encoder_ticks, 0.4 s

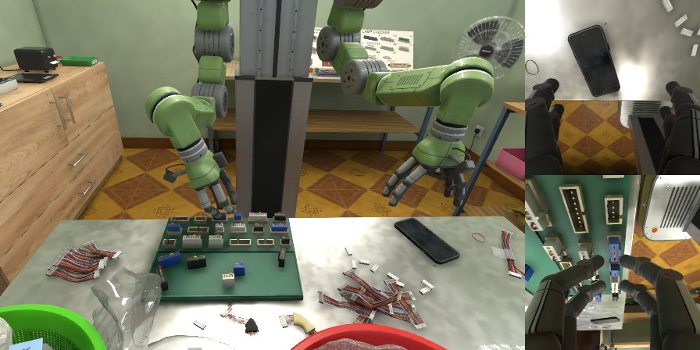R joints 8 -12 33 88 148 145 -56, 437 -146 63, 0 40 -92, -100 1 1, 18, tips 19 -17 146, 18 17 146, -18 17 146, -18 -17 146. L joints 15 -22 78 51 128 137 -157, 467 302 117, 0 0 -100, 0 -100 0, 126, tips 18 74 147, 18 -74 147, -18 -74 147, -18 74 147. Torso joints 697. Base. Camera 998 -104 490, -85 6 -51, 5 100 4
2138,1911,2429,3050,3727,3695,1409,18,19,-17,146,18,17,146,-18,17,146,-18,-17,146,2220,1801,2933,2630,3508,3604,265,126,18,74,147,18,-74,147,-18,-74,147,-18,74,147,697,0,0,2048

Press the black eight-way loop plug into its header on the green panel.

2182,2025,2342,3040,3823,3546,1728,19,19,-18,147,18,17,147,-18,18,146,-18,-18,146,2220,1801,2933,2630,3508,3604,265,126,18,74,147,18,-74,147,-18,-74,147,-18,74,147,697,0,0,2048
